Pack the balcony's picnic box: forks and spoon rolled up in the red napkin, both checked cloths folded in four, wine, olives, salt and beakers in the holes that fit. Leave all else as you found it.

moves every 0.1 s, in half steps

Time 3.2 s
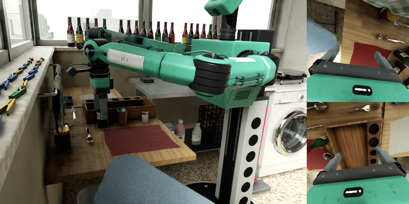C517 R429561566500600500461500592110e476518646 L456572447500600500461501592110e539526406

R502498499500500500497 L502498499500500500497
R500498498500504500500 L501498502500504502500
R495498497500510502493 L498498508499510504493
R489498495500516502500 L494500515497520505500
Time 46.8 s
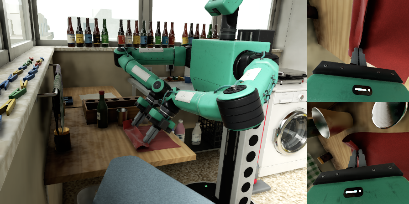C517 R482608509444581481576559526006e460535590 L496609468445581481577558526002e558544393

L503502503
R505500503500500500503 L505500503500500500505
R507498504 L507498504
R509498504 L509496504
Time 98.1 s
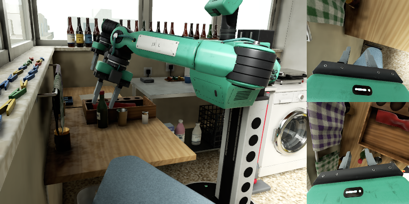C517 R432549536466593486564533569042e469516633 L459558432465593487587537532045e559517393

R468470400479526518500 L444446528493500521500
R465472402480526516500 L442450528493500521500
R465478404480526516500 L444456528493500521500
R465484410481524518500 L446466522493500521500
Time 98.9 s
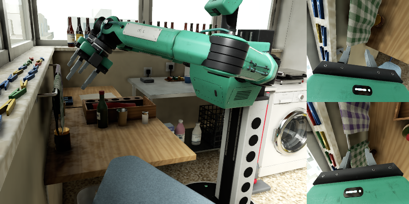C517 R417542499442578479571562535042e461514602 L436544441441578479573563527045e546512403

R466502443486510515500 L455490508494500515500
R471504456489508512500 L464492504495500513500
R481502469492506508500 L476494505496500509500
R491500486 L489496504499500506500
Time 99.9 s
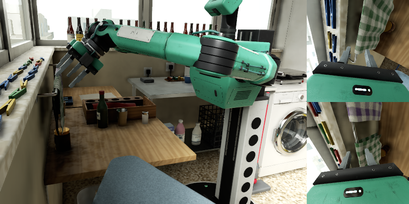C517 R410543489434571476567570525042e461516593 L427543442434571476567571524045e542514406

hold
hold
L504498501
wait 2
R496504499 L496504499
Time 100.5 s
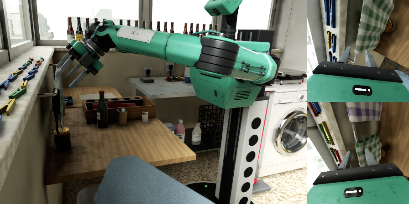C517 R410543489434571476567570525042e461516593 L427543442434571476567571524045e542514406

R490510498 L489512495500500500497
R484518496 L481520494
R481522495498500501497 L478522491500500500497
R481520495 L479520491
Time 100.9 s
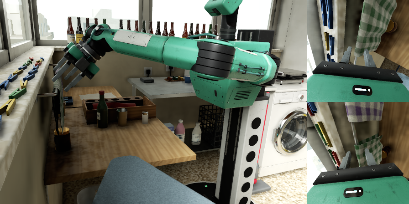C517 R406547488434571476567570524041e460518592 L423547440434571476567570524039e540516407

R484516498500500500500 L483518492
R488514497500500500497 L487514495
R490512498 L488512497500500502497
R493508496 L492508498
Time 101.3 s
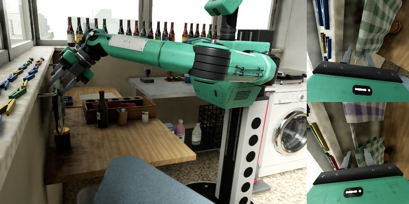C517 R403550487434571476567571524036e460520591 L420551439434571476567571524036e539518408

R497504497 L496504499
hold
hold
R501496502500500500497 L504498501500500500497
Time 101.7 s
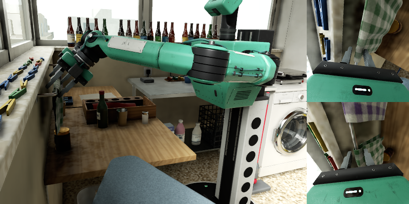C517 R402551486434571476567571524036e460520590 L419552438433571476566571524036e538519408

hold
R502498500500500500497 L502498500500500500497
R502498500
R502498500500500500497 L501498502500500500497
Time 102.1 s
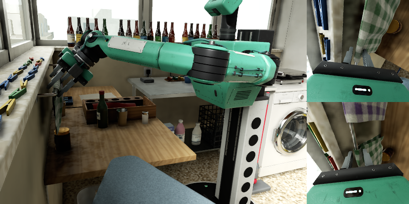C517 R402551486434571476567570524031e460520590 L419552438433571476566571524030e538519408

hold
R504498501500500500497 L502498500500500500497
hold
R502498500500500500497 L504498501500500500497
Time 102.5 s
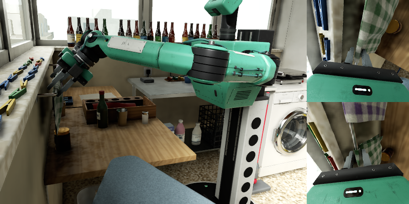C517 R402551486434571476567570524025e460520590 L419552438434571476567571524024e538519408

hold
R502498500500500500497 L502498500500500500497
hold
R501498502500500500497 L501498502500500500497
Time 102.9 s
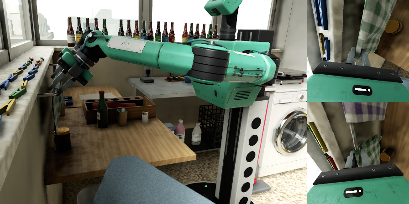C517 R402551486434571476567570524019e460520590 L419552438434571476567571524018e538519408

hold
R503498503500500502497 L502498500500500500497
R504498501
R502496500500500500497 L502498500500500500497
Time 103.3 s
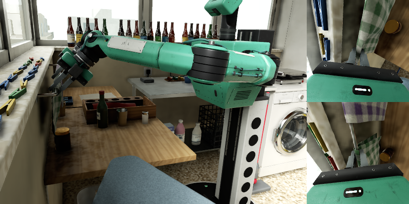C517 R402551487433571476566571524013e460520590 L419552438434571476567570524013e538519409

hold
hold
R502498500500500500496 L502498500500500502496
R502498500500500500509 L502498500500500502509
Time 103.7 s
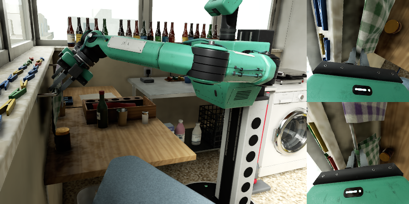C517 R402551487434571476567570524012e460520590 L419552438433571476567571524012e538519408

L502498500500500500500
hold
hold
hold
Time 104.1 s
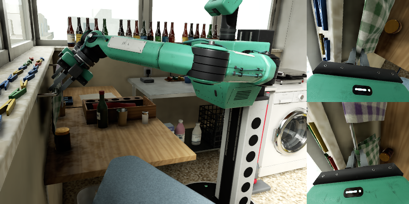C517 R402551487434571476567570524013e460520590 L419552438434571476567571524013e538519408

hold
hold
hold
hold
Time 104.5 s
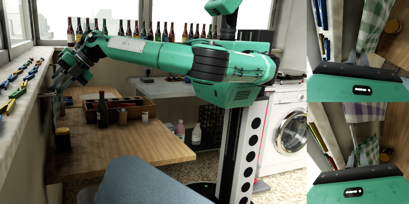C517 R402551487434571476567570524013e460520590 L419552438434571476567571524013e538519409

R504496501 L504496501
R506494501 L506494501
R508492502 L508492502
R509490504 L509490504
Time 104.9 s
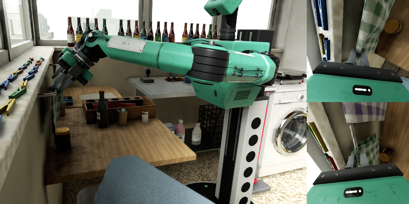C517 R402551487434571476567570524013e460520590 L419552438434571476567570524013e538519408

R509488504 L511488505
R509488504 L509488504
R507490504 L507490504
R506492501 L507492504
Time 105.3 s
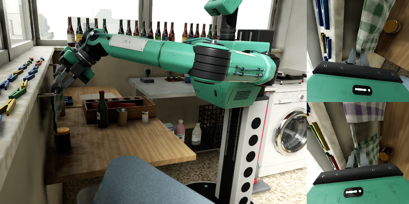C517 R404550487434571476567570524013e460519591 L420550439434571476567570524013e539518408

R506492501
L507492504
R505492503 Le497494503
R505492503 L507492504
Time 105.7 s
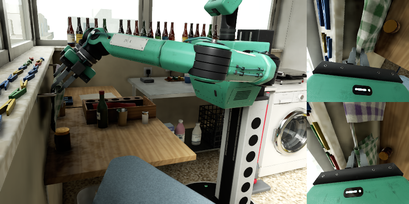C517 R404549487434571476567570525013e460519591 L421549439434571476567571524013e539517408

R505492503
R505492503 L506494501
L506494501
R506494501
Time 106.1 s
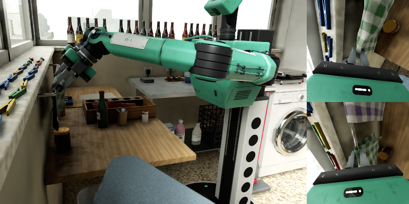C517 R405549487434571476567570524013e460519592 L421549439434571476567570524013e540516407

R506494501 L506494501
R505494503 L506494501
R503494503500500502509 L506494501
R504494501 L505494503
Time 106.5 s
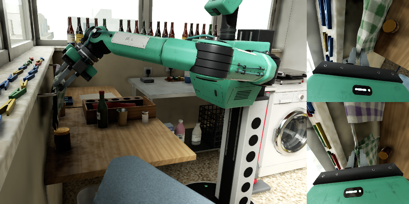C517 R405548488434571476567570524011e460518592 L422548440434571476567571524012e540516407

R506494501500500500509 L505494503500500500509
R508494502 L506494501
R507494504500500500509 L508494502500500500509
R507494504 L508494502
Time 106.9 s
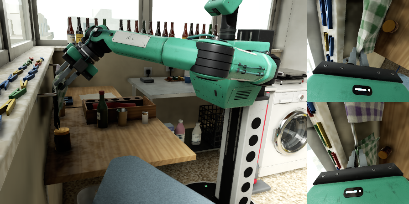C517 R406547488434571476567570524010e460518592 L423547440434571476567570524010e540516407

R505494503500500500497 L506494501500500500497
hold
R502498500500500500497 L501498502500500500497
hold
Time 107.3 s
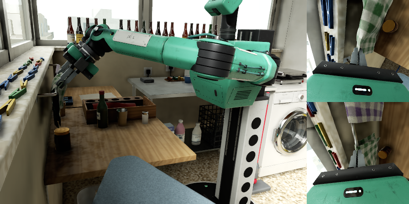C517 R407546488434571476567570524002e460518593 L423546440433571476566571524003e541515407

hold
hold
hold
R502498500500500500509 L506502501500500500509
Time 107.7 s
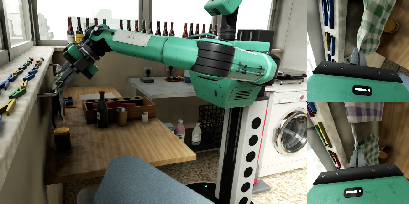C517 R407547488434571476567570524002e460518592 L423546440433570476566571524003e541516407

hold
L504500501
hold
hold
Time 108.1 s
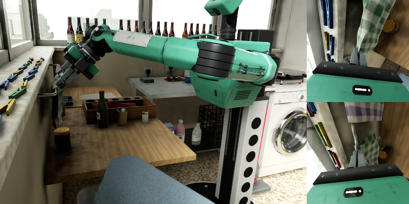C517 R407547488434571476567570524003e460518592 L423547440433570476566571524004e541516406

hold
hold
hold
hold
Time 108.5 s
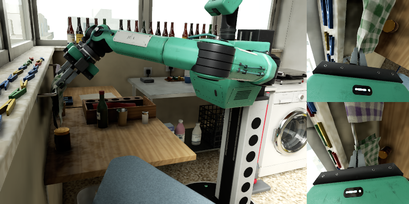C517 R407547488434571476567570524003e460518592 L423547440433570476566571524004e541516407

hold
hold
hold
hold
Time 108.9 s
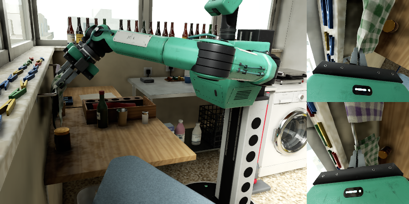C517 R407547488434571476567570524003e460518592 L423547440433570476566571524004e541516407

hold
hold
hold
hold
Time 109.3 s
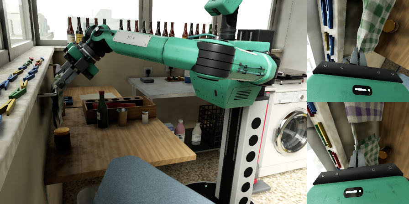C517 R407547488434571476567570524003e460518592 L423547440433570476566571524004e541516407

hold
hold
hold
hold
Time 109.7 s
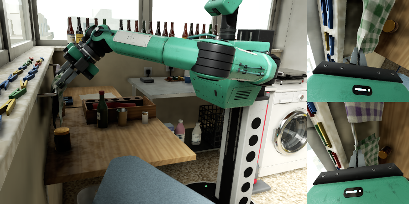C517 R407547488434571476567570524003e460518592 L423547440433570476566571524004e541516407

hold
hold
hold
hold
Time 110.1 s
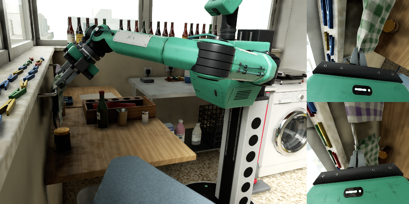C517 R407547488434571476567570524003e460518592 L423547440433570476566571524004e541516407

hold
R505490503500500500507 L506490501500500498507
R511482507 L512482503
R515470508 L517470506
R519462508 L521460507500500500507
